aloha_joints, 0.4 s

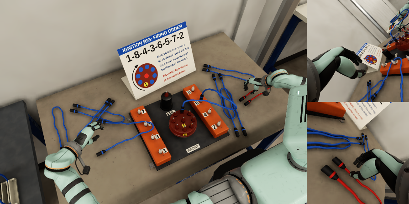R joints 20 70 -27 114 66 -62 49, 464 -327 44, -1 2 -100, 98 21 0, 22, tips 13 22 105, 20 57 106, 5 57 105. L joints 13 79 7 72 -59 85 83, 471 487 258, 36 -48 -80, -51 61 -60, 22, tips 12 -22 104, 20 -56 105, 6 -57 105. Torso joints 259. Base. Camera 5 449 1052, 52 -23 -83, -44 -90 -3
[0.223, 1.380, 0.124, 1.250, -1.036, 1.476, 1.441, 0.28, 0.012, -0.022, 0.104, 0.020, -0.056, 0.105, 0.006, -0.057, 0.105, 0.351, 1.230, -0.473, 1.984, 1.159, -1.078, 0.852, 0.27, 0.013, 0.022, 0.105, 0.020, 0.057, 0.106, 0.005, 0.057, 0.105, 0.259, 0.000, 0.000, 0.000]

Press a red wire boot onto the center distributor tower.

[0.223, 1.380, 0.124, 1.250, -1.036, 1.476, 1.441, 0.27, 0.012, -0.022, 0.104, 0.020, -0.057, 0.105, 0.006, -0.057, 0.105, 0.322, 1.166, -0.501, 1.930, 1.072, -1.025, 0.817, 0.27, 0.013, 0.022, 0.105, 0.020, 0.056, 0.106, 0.005, 0.057, 0.105, 0.259, 0.000, 0.000, 0.000]
